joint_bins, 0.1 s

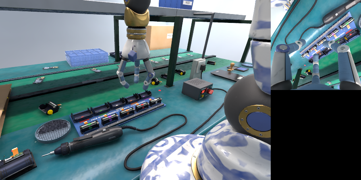R joints -5 4 -7 123 0 53 -17, 401 -15 196, 0 -1 -100, 97 25 0, 52, tips 0 -41 147, 26 15 147, -26 15 147. Torso joints 479. Base. Camera 41 283 399, 69 -57 -44, -63 -78 3

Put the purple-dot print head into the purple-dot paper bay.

123 137 130 119 128 129 149 74 128 128 128 127 128 128 129 128 128 128 128 128 128
